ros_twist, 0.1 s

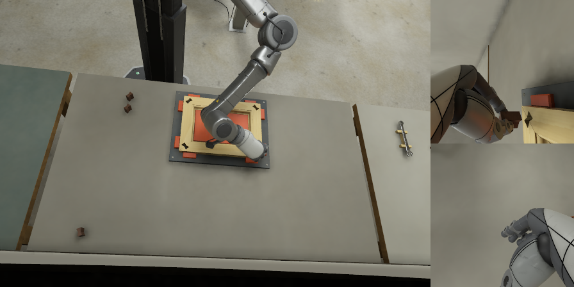R 608 -10 558, 44 88 17, 89 -45 2, 104, tips 9 -10 133, 25 112 135, 7 113 135, -11 113 131. L 311 735 80, -63 25 -73, -32 -94 -4, 0, tips 17 -41 134, 19 -59 135, 7 -49 68, -12 -47 60. Base. Camera 772 671 955, -40 -9 -91, -49 86 14

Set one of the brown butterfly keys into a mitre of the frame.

right_twist: {linear: {x: 0.000, y: 0.000, z: 0.000}, angular: {x: 0.00, y: 0.00, z: 0.00}}
right_gripper: {position: 0.104}
right_thumb: {thumb_x: 0.000, thumb_y: 0.000, thumb_z: 0.000}
right_index: {index_x: 0.000, index_y: 0.000, index_z: 0.000}
right_middle: {middle_x: 0.000, middle_y: 0.000, middle_z: 0.000}
right_ring: {ring_x: 0.000, ring_y: 0.000, ring_z: 0.000}
left_twist: {linear: {x: -0.015, y: 0.008, z: -0.044}, angular: {x: 0.00, y: 0.00, z: 0.00}}
left_gripper: {position: 0.000}
left_thumb: {thumb_x: 0.000, thumb_y: 0.000, thumb_z: 0.000}
left_index: {index_x: 0.000, index_y: 0.000, index_z: 0.000}
left_middle: {middle_x: 0.000, middle_y: 0.000, middle_z: 0.000}
left_ring: {ring_x: 0.000, ring_y: 0.000, ring_z: 0.000}
cmd_vel: {linear: {x: 0.000, y: 0.000}, angular: {z: 0.00}}
